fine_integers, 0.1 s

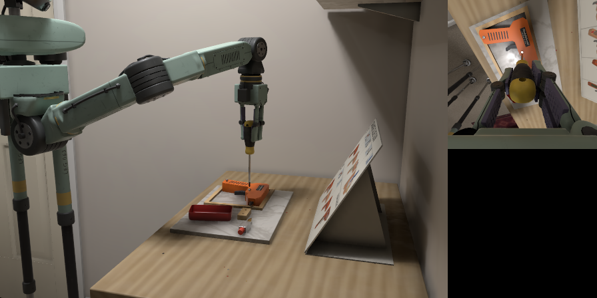R 615 432 218, 0 0 -100, 100 -3 0, 31. Camera 1294 -687 449, -56 80 -21, 82 57 0
61476,43178,21832,22505,21917,-7,3051

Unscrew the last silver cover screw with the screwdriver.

61420,43105,21846,27534,15132,21,70
